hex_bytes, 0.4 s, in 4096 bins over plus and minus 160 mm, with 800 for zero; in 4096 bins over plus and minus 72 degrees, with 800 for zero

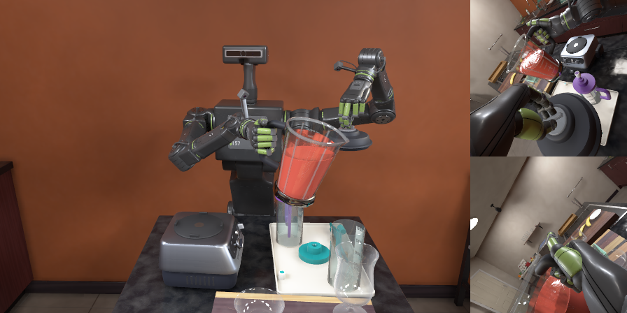R 134 266 989, 88 -4 -47, -47 2 -88, 0, tips 54 100 78, 22 38 64, 5 38 55, -12 37 53, -28 44 65. L 355 292 1197, 0 100 0, 63 0 78, 4, tips 15 -41 124, 24 -59 125, 6 -60 125, -10 -43 56, -22 -42 51. Base. Camera 1604, 0 31 95, 100 1 0

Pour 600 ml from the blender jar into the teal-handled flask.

7FE7FF805800800800FFF8008008008008008008008008008008008008008008008018017FF800800800FFF80080080080080080080080080080080080080080080080080C828
